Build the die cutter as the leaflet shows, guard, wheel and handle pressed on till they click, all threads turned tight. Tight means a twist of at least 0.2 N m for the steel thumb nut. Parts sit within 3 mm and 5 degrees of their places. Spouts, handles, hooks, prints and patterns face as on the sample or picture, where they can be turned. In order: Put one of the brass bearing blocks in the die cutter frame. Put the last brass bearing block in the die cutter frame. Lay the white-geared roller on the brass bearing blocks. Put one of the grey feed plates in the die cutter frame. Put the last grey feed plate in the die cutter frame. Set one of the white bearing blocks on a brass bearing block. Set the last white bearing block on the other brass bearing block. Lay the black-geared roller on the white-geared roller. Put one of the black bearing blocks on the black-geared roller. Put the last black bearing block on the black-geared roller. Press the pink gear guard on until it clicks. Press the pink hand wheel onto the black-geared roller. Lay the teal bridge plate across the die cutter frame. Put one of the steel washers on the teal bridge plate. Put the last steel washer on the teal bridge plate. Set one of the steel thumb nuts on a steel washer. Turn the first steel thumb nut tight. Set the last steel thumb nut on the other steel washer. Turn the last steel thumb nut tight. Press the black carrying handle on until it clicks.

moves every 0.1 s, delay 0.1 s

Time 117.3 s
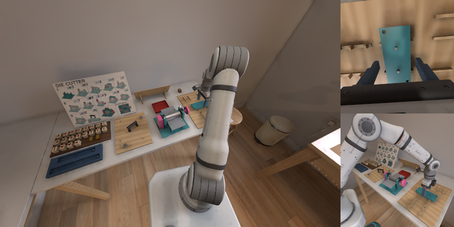C550 R565657408499600500465500594078e550545334

R500510499
R500505500
hold
hold
R500500500500500500460
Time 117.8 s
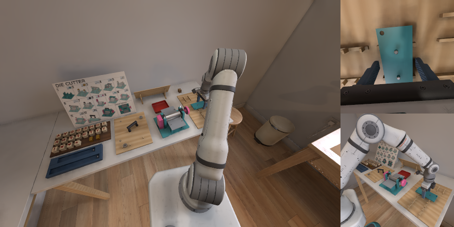C550 R565661408499600500465500594078e550546335

R500500500500500500460
R500500500500500500460
hold
R500499500500500500460
R500499500500500500490
R500497500500500500490
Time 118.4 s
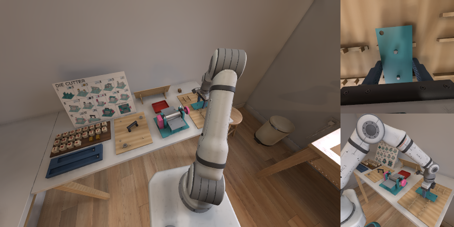C550 R565661408499600500465500594063e550546335

R500486500500500500490
R500473500
R499457499
R497448498500499499500
R489446492
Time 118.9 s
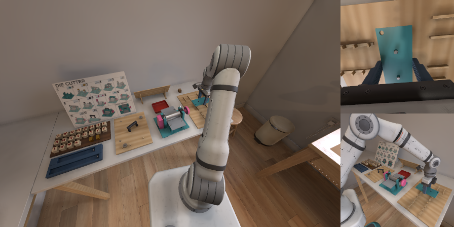C550 R564645408499600500464500593063e548540329

R479453485500498500500
R467468476
R458482470
R453492467499498500500
R453495467
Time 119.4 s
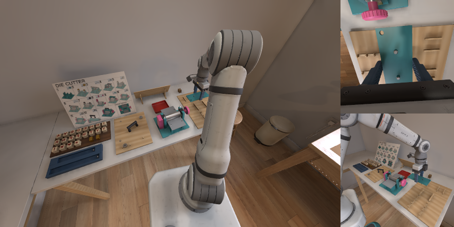C550 R547630395500600500462500592063e540528313

R453497467
R453497466500499501500
R452497466500498501500
R453497467
R454499468500499500500
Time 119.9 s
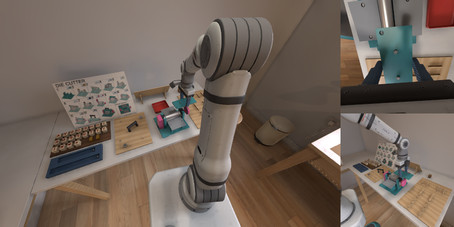C550 R522629378500600500459500591063e531522299

R457501471500499500500
R469506478
R482510488500499501500
R492508495
hold
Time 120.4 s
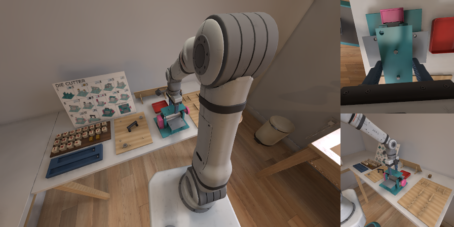C550 R508632368499600500458500591063e528520294

hold
hold
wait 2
R500501499
R500504498
R499505499499500500500
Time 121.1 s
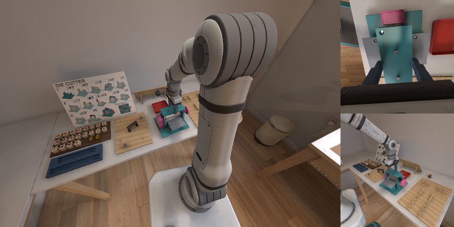C550 R508633368499600500458500591063e528520294

R500506500
R500507500
R500509499
R500509500
R500509500
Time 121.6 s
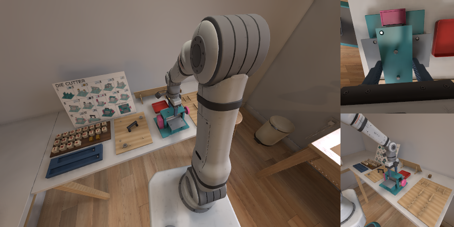C550 R508637367499600499458500591063e527521297

hold
hold
hold
R500500500500500500510
R500500500500500500509
hold
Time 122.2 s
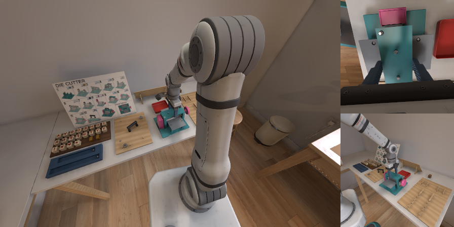C550 R508639368499600499458500591063e527522298

hold
R500498500
R499488499
R496477498
R482475492500499500500
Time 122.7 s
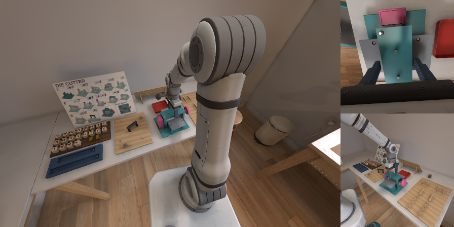C550 R507634367499600499458500591072e527521295

R466481485500498500460
R455494480500498500460
R452506478500499500460
R451514478500499500460
R450515478
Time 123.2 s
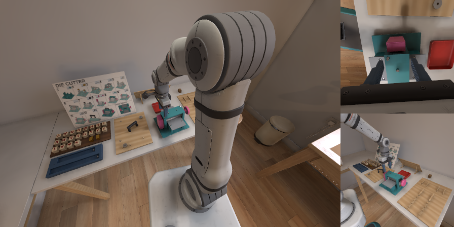C550 R485632357500600499456500590045e522520291

R450515478500498501500
R450515478
R450515478
R450515478500499500500
R450515478500498500500
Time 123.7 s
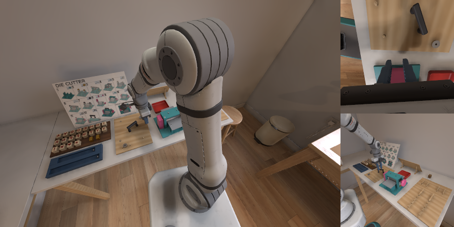C550 R462639347500600500454500589023e509523293

R450516478
R450515478499499501500
R450516478499499501500
R453520479500498501500
R458524482
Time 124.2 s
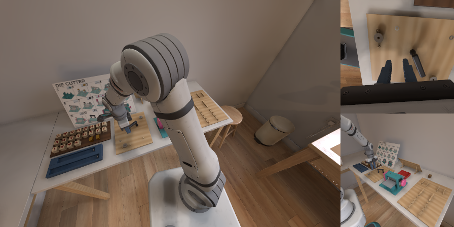C550 R436647335500600499451501587023e493530295

R472525488500499500500
R486524494
R495515498500499501500
R499506499
hold
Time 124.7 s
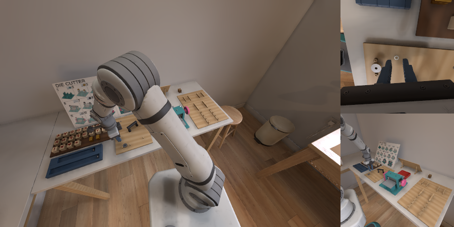C550 R426658331500600499450500586023e484535296

hold
R500505500
R500511499
R500514499
R500512499
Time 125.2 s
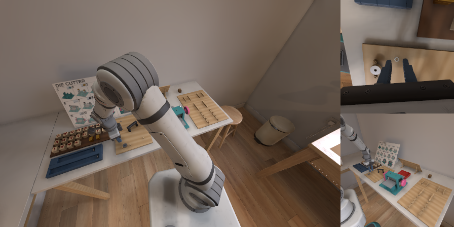C550 R426661330500600499450500586023e482537297

R500508499
R500504499
hold
R501501500
R501501500499500500486
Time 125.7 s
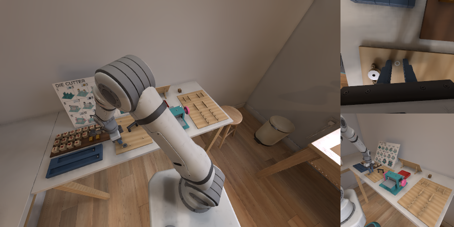C550 R426664330500600500450500586023e481538298

hold
hold
hold
R500501499500500500497
R500501500
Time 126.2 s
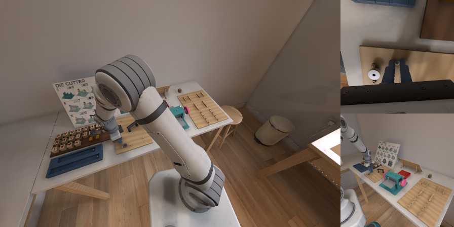C550 R426664330499600499450500586010e481538298

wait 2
R503490501
R507479503
R519472507
R532472511
R541475515
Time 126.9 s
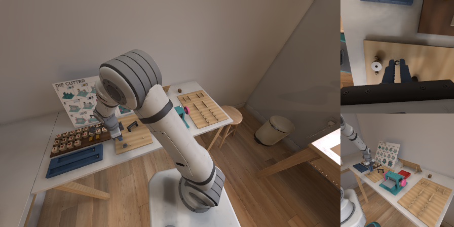C550 R431655332499600499450501586010e491532296

R545478517
R546481517500500499500
R547481517
R547481517
R547481517
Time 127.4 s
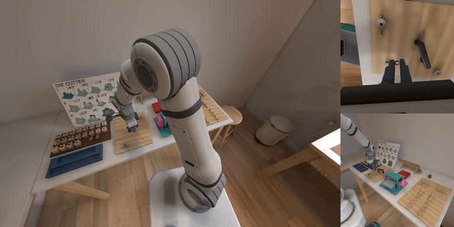C550 R455644341499600499450501586010e508524293

R546482517
R546482517
R547482517
R547482517
R545484516
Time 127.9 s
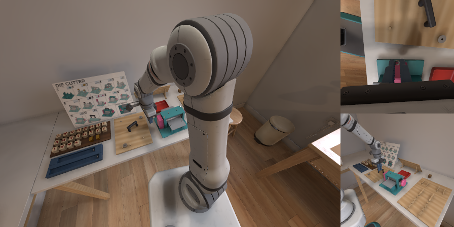C550 R482634351499600499450500586010e521519288

R541488515
R530496512
R517504507
R507506503
hold
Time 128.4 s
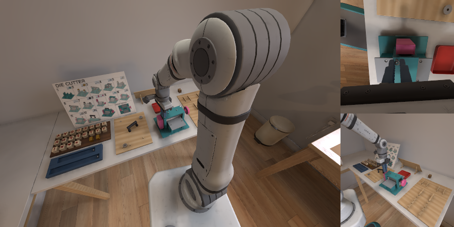C550 R495632355499600499450500586010e526519287

hold
hold
R500502500
R500505499
R500506499
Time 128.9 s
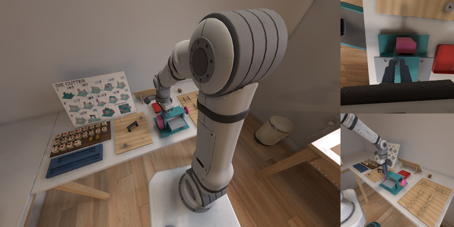C550 R495633355500600499450501586010e525519288

R500506499
R500506500
R500506500
R500504500
hold
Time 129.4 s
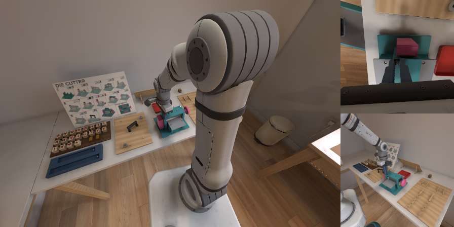C550 R495636355500600499450501586010e525519289

hold
R500500500500500500510
hold
hold
hold
R499498500
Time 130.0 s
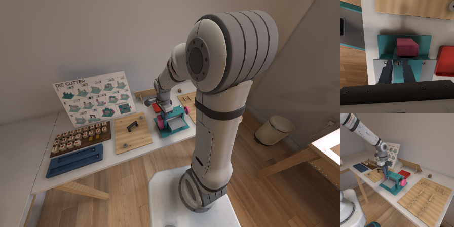C550 R495636355500600499450501586020e525519289

R498488500
R494478501
R478482504
R459495508500500500504
R448508510
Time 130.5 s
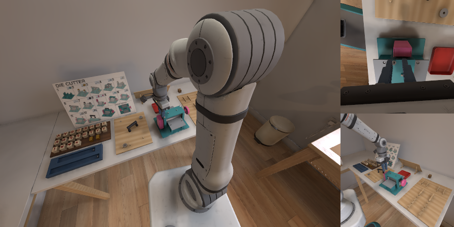C550 R486630357500600499450500586020e522520289

R448514509
R448517508
R447519509
R447519510
R448518509
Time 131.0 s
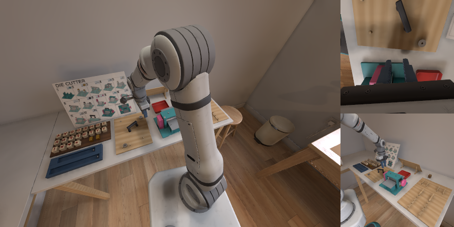C550 R459639362500600499450501586024e506527302

R448518509
R448518509
R448518510
R448518510
R449519509
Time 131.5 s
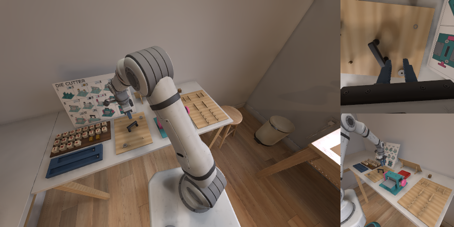C550 R431648366500600499450501586024e488541312

R453520508
R465521506
R479519504
R491512502
R497504500
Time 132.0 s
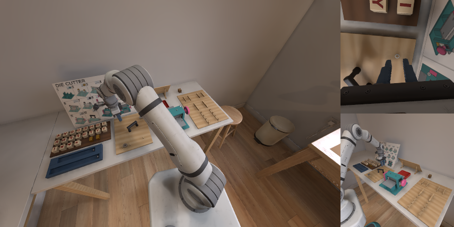C550 R416658369500600499450501586024e477553317

hold
hold
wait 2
R500505499
R500511499
R500515498
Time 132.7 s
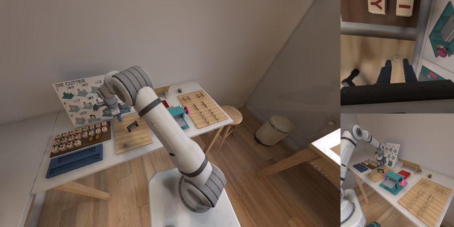C550 R415659369500600499450501586024e476553317

R500513499
R500509499
R500504500
R500502500
hold
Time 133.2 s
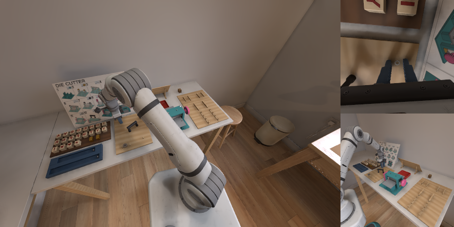C550 R415664368500600499450500586024e475555318

R500502500500500500485
hold
hold
hold
hold
R500502499500500500497
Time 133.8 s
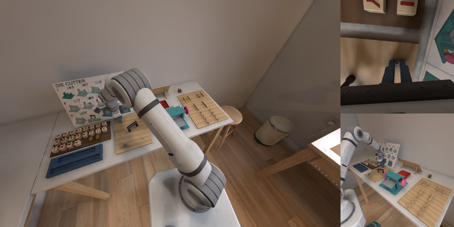C550 R415664369500600499450500586011e475555318

hold
hold
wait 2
R507492501
R516483502
R531477503
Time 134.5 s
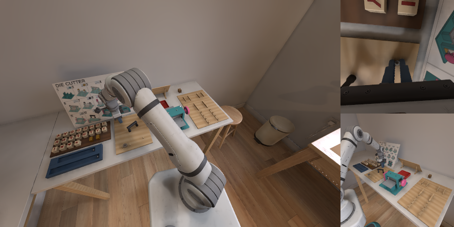C550 R417662368500600499450500586010e478552317

R544478504
R551480505
R554481505
R554482505
R554482505
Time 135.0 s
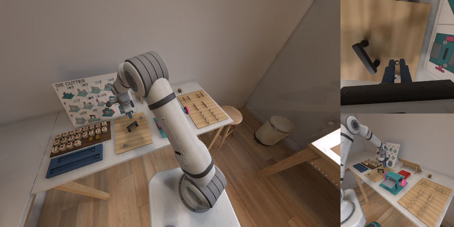C550 R441651371499600500450500586010e494538314

R554482505
R554481505
R554481505
R554482505
R553483505
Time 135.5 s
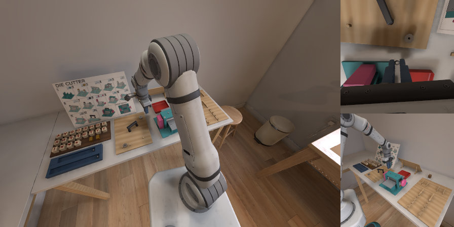C550 R469642374499600500450500586010e511529308

R553482505
R554482505
R554482505
R554482506
R553483506
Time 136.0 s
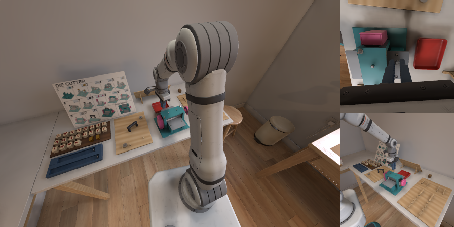C550 R497632376499600500450500586010e524523302

R552489505
R548496504
R533506503
R516514502
R505512501
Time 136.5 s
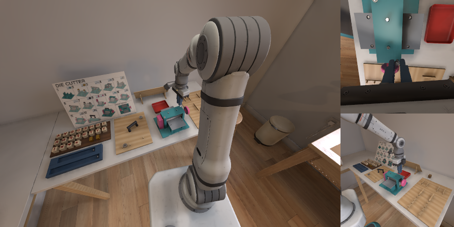C550 R520630379499600500450499586010e530523301

hold
hold
hold
R499502502
R499504503
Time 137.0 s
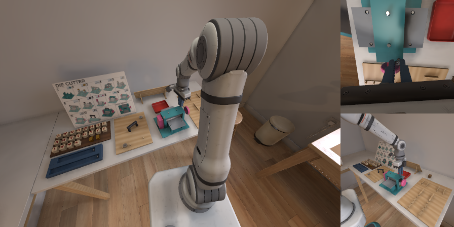C550 R521632379499600500450500586010e531523302

R499506502
R499506500
R499507500
R500507500
R500505500
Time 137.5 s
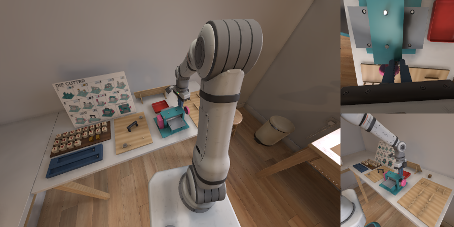C550 R520636380499600500450500586010e530524304

hold
hold
R500500500500500500510
hold
hold
hold
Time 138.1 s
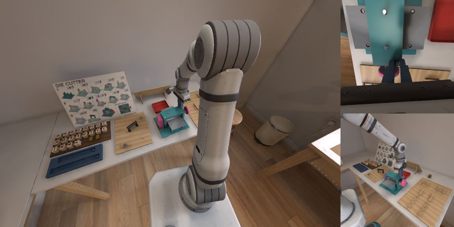C550 R520636380499600500450500586020e530524304

R500498500
R499488500500498500500
R498478500500495500500
R493475499500489500500
R486479500500484500520
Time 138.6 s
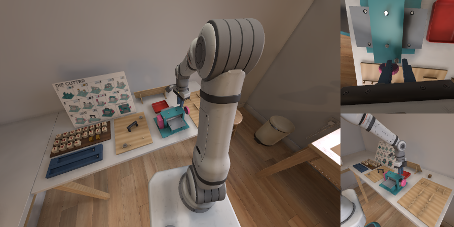C550 R520631380499600500445500584020e530523301

R475490499500481500500
R466500498500480500500
R459510498500481500500
R455515498500481500500
R455518498499481500500
